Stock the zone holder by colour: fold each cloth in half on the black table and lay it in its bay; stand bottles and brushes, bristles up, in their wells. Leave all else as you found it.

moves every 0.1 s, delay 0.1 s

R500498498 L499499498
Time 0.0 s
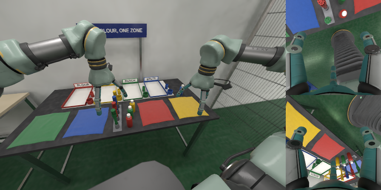C536 R566578343500600500409500460142t500418647i571541647m429541647e621522299 L461568334500600500591500541142t500582647i571459647m429459647e412523285 E476536

B502497497
B509491491
B517481481
B525472472
R503503505 L504501505 B532463464
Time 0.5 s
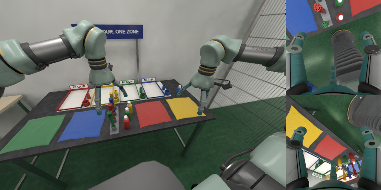C536 R566577344500600500408500460142t500418647i571541647m429541647e622522301 L461568335500600500591500541142t500582647i571459647m429459647e414523288 E476536

B538457458
B542452453
B543449450
B543449450
B541451452
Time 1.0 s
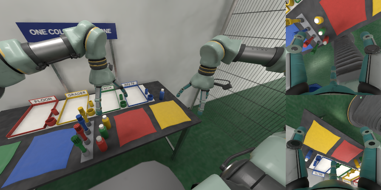C536 R566578343500600499408499460142t500418647i571541647m429541647e621523298 L462569334500600499591500541142t500582647i571459647m429459647e413523284 E476536

B539455456
B534461461
B528469468
B520477477
B512487487
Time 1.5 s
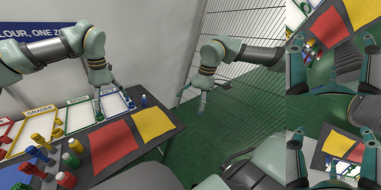C536 R565578342499600499409499460142t500418647i571541647m429541647e620522296 L461569333500600499591501541142t500582647i571459647m429459647e411523283 E476536

hold
hold
hold
R500499500
hold
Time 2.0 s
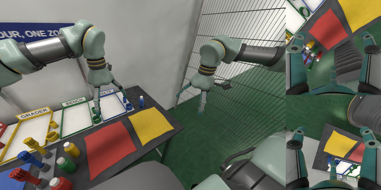C536 R566577343500600500409500460142t500418647i571541647m429541647e621522299 L461568334500600500591500541142t500582647i571459647m429459647e413523286 E476536

hold
hold
hold
hold
R499498498 E507504
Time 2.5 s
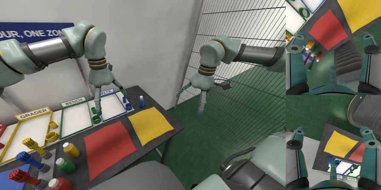C536 R566578343500600500409500460142t500418647i571541647m429541647e621522298 L461568334500600500591500541142t500582647i571459647m429459647e412523285 E476536

R500499499 L500499499 E529515
E561531
E591546
E605553
E598549
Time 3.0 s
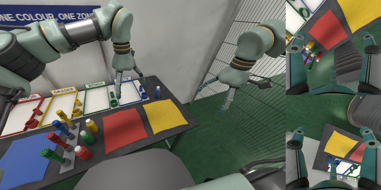C545 R598574320500600500401500489142t500418647i571541647m429541647e636519260 L496565343500600500599500511142t500582647i571459647m429459647e434519311 E494545

E570535
hold
hold
hold
hold
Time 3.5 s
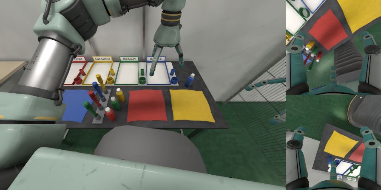C552 R617572295500600500401500514142t500418647i571541647m429541647e640517228 L523563343500600500599500487142t500582647i571459647m429459647e456517327 E508552

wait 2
L496502500500503500500t500498500i498501500m502501500
L494504502500506500500t500496501i495503502m505503502
L492508504500509500500t500487504i483510505m517510505
L491509506500510500500t500496500i496502500m504502500
L490510507500510500500i500500498m500500498
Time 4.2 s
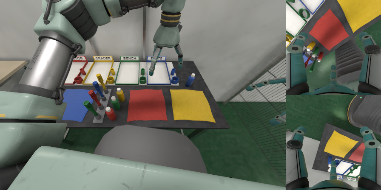C552 R617572295500600500401500514142t500418647i571541647m429541647e640517228 L522564344500600500598500480128t500574649i562464650m438464650e454518327 E508552

L489511507500510500500t500502498i504498497m496498497
L488512508500510500500t500499499i500500498m500500498
L488513508500510500500t500496499i497501499m503501499
L487514509500510500500t500494500i497502500m503502500
L486515509500510500500t500495500i496502500m504502500
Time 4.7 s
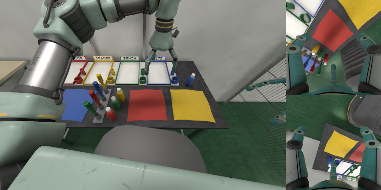C552 R617572295500600500401500514142t500418647i571541647m429541647e640517228 L518570347499600500594500466127t500572647i561464647m439464647e451521328 E508552

L486515510500510499500i496503500m504503500
L485516510500510499500t500494500i496502500m504502500
L485516511500510500500t500493500i496502500m504502500
L485517511501510500500i496502500m504502500
L485517511501510500500t500494500i496503500m504503500
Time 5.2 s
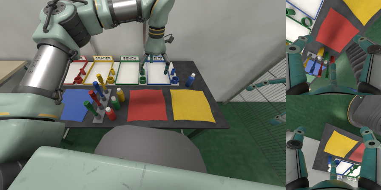C552 R617572295500600500401500514142t500418647i571541647m429541647e640517228 L513576351500600499589500453113t500563647i556467647m444467647e446525330 E508552

L485517511500510500500i496503500m504503500
L484517511500510500500t500494500i496503500m504503500
L485517511500510500500t500493500i496502500m504502500
L485516511500510500500i495502500m505502500
L485516510500510500500t500494500i495502500m505502500
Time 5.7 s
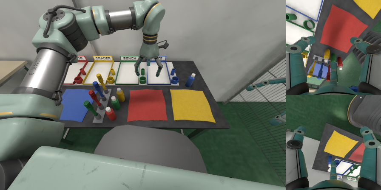C552 R617572295500600500401500514142t500418647i571541647m429541647e640517228 L507584356500600500581500442097t500554647i550471647m450471647e441529330 E508552

L485516510500510500500i496503500m504503500
L485516510500510499500t500494500i496503500m504503500
L486515510500510499500i496503500m504503500
L487514509500510500500t500496500i495502500m505502500
L488514509501510500500t500496500i495502500m505502500
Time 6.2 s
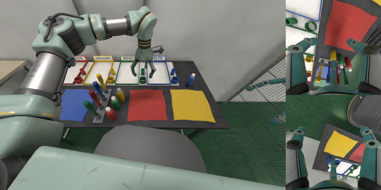C552 R617572295500600500401500514142t500418647i571541647m429541647e640517228 L502591361500600499572500431083t500547647i544475647m456475647e438533331 E508552

L488513508501510500500t500495500i496502500m504502500
L489512508501510500500t500495500i496503500m504503500
L489510507500510500500t500495500i493505500m507505500
L490509506500511500500t500495500i496503500m504503500
L491508505500510500500t500494500i496502500m504502500
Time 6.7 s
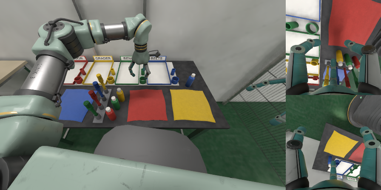C552 R617572295500600500401500514142t500418647i571541647m429541647e640517228 L498596365500600500562500421067t500540647i537479647m463479647e435535331 E508552

L492507504500510500500i496502500m504502500
L494506503500509500500i496502500m504502500
L496503502500507500500i496502500m504502500
Lt500496499i495502499m505502499
Lt500491497i490506497m510506497
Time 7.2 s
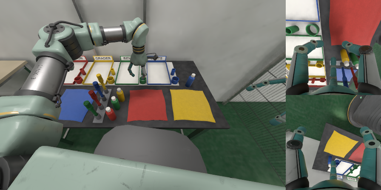C552 R617572295500600500401500514142t500418647i571541647m429541647e640517228 L496599366500600500551500414056t500534647i532482647m468482647e434536331 E508552

Lt500501500i499501500m501501500
L498499499t500503501
hold
hold
R500500498
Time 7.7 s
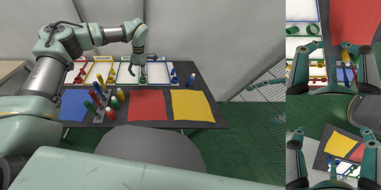C552 R617572295500600500401500514142t500418647i571541647m429541647e640517228 L495599366500600500551500414051t500533647i529483646m471483646e434536331 E508552

R501501496500501501500
R503504494501502503500
R504507492501503504500
R505510491501503505500
R505514490501503506500e507522489
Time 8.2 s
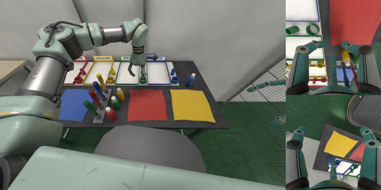C552 R619574293496600501401496516142t500418647i571541647m429541647e642522225 L495599366500600500551500414052t500533647i529483646m471483646e434536331 E508552

R504518490502503508500e508529487
R502522490502503509500e508534488
R498525492502502510500e508540492
R493529495502501512500e508547494
R488531498502500513500
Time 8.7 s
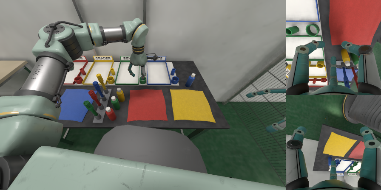C552 R619582291485599503403484520142t500418647i571541647m429541647e646537221 L495599366500600500551500414052t500533647i529483646m471483646e434536331 E508552

R481534503502498514500
R473534507502495514500 L499499499
R465534512502492514500
R456531517503489513500e496561532
R448527523503486513500e492560543
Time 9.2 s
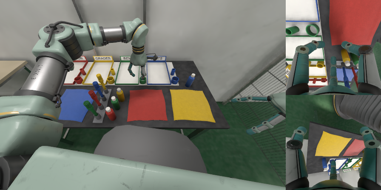C552 R610596294465594505407465514142t500418647i571541647m429541647e646560226 L495599367500600500551500414052t500533647i529483646m471483646e434536331 E508552

R440522528503483511500e488553554
R434515531504480510500e483547563
R429509532505478507500e479538569
R426502531506476505500e474528574
R423497528506475502500e470518577
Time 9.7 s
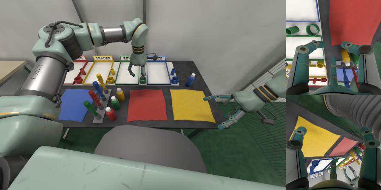C552 R585604305452588498413452489142t500418647i571541647m429541647e640578249 L495599366499600500551500414052t500533647i529483646m471483646e434536331 E508552

R423492525506474499500e466507579
R425488521507473497500e462497579
R429485517508473494500e460486576
R433484513509474492500e458479571
R439483508509475489500e456472566
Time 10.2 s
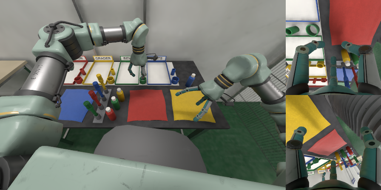C552 R556601314457590488422457454142t500418647i571541647m429541647e626577280 L496599366499600500551500414052t500533647i529483646m471483646e434536331 E508552

R445483505509476488500e456467559
R451484502509478487500e456463552
R457486501509480486500e457461545
R464487500509482486500e458461538
R470489499509484486500e462463531
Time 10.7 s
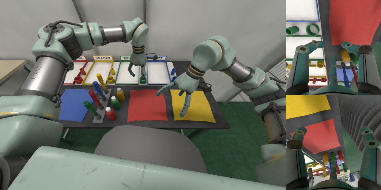C552 R536595316477597489436477427142t500418647i571541647m429541647e608562301 L496599366500600500551500414052t500533647i529483646m471483646e435536331 E508552

R476490499508486487500e468466524
R481492499507489488500e471469519
R485493499506491490500e476473514
R489494499505493492500
R492496499504495494500
